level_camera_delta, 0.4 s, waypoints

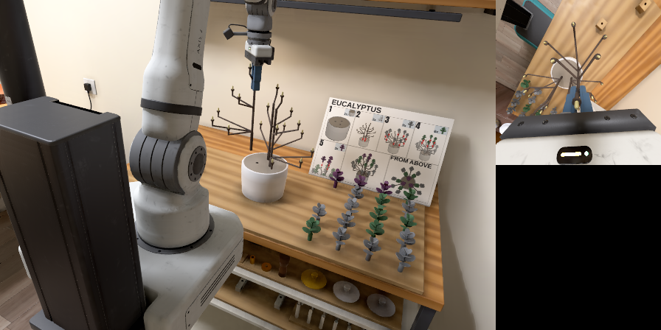R 37 259 978, -1 100 0, -27 0 96, 6. Base. Camera 1466, 3 48 88, 100 -5 0

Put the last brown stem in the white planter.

R520510453500523500494 B500500500
